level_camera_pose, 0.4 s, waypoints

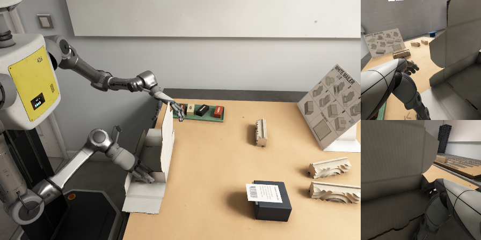R -171 787 783, 43 86 28, 66 -8 -75, 104, tips 8 -20 128, 27 117 132, 5 128 128, -8 117 129. L -82 722 1059, 0 90 -43, -96 12 25, 104, tips 7 23 126, 25 -125 127, 6 -125 128, -11 -126 124. Base. Camera 805, -1 56 83, 100 2 0
R457697446543586528566492425104t500500500i500500500m500500500r500500500 L479681515500590457404512525104t500500500i500500500m500500500r500500500 B500500500

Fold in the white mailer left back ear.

R457699446541586532567495426104i498501499m501491503r497497502 L479689513501590457403511522104t499504499i500504502m500504502r500504502
